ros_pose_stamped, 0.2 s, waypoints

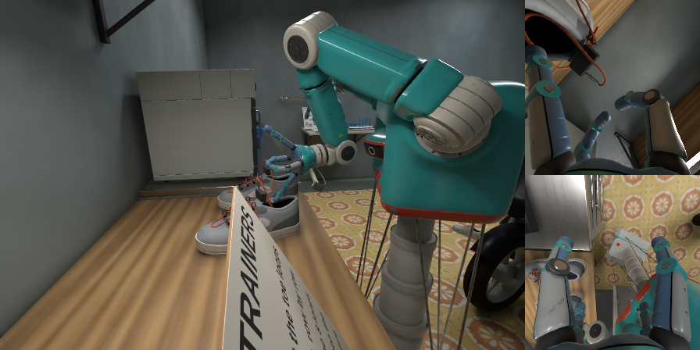R 306 -201 274, 0 2 -100, -94 34 1, 126, tips 0 -73 123, 73 0 123, 0 73 123, -73 0 123. L 400 207 186, 80 59 -10, -60 80 1, 13, tips 0 14 111, 96 0 109, 0 -13 111, -96 0 109. Base. Camera 207 803 364, 31 -90 -30, -95 -32 -3
right_pose: {position: {x: 0.3060, y: -0.2005, z: 0.2738}, orientation: {x: -0.573, y: 0.819, z: 0.008, w: 0.007}}
right_gripper: {position: 0.1261}
right_thumb: {thumb_x: 0.0000, thumb_y: -0.0726, thumb_z: 0.1232}
right_index: {index_x: 0.0728, index_y: 0.0000, index_z: 0.1230}
right_middle: {middle_x: 0.0000, middle_y: 0.0729, middle_z: 0.1232}
right_ring: {ring_x: -0.0727, ring_y: 0.0000, ring_z: 0.1231}
left_pose: {position: {x: 0.4003, y: 0.2075, z: 0.1860}, orientation: {x: -0.231, y: 0.706, z: 0.213, w: 0.634}}
left_gripper: {position: 0.0135}
left_thumb: {thumb_x: 0.0000, thumb_y: 0.0136, thumb_z: 0.1111}
left_index: {index_x: 0.0963, index_y: 0.0000, index_z: 0.1085}
left_middle: {middle_x: 0.0000, middle_y: -0.0133, middle_z: 0.1109}
left_ring: {ring_x: -0.0961, ring_y: 0.0000, ring_z: 0.1087}
base: {forward: 0.0000, left: 0.0000, turn_left: 0.000}

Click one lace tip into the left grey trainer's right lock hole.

right_pose: {position: {x: 0.3053, y: -0.2001, z: 0.2747}, orientation: {x: -0.573, y: 0.819, z: 0.008, w: 0.007}}
right_thumb: {thumb_x: 0.0000, thumb_y: -0.0724, thumb_z: 0.1232}
right_index: {index_x: 0.0731, index_y: 0.0000, index_z: 0.1230}
right_middle: {middle_x: 0.0000, middle_y: 0.0728, middle_z: 0.1233}
right_ring: {ring_x: -0.0717, ring_y: 0.0000, ring_z: 0.1230}
left_pose: {position: {x: 0.4111, y: 0.2132, z: 0.1660}, orientation: {x: -0.235, y: 0.705, z: 0.215, w: 0.634}}
left_gripper: {position: 0.0137}
left_thumb: {thumb_x: 0.0000, thumb_y: 0.0141, thumb_z: 0.1110}
left_index: {index_x: 0.0967, index_y: 0.0000, index_z: 0.1084}
left_middle: {middle_x: 0.0000, middle_y: -0.0141, middle_z: 0.1109}
left_ring: {ring_x: -0.0963, ring_y: 0.0000, ring_z: 0.1085}
base: {forward: 0.0007, left: 0.0000, turn_left: 0.000}
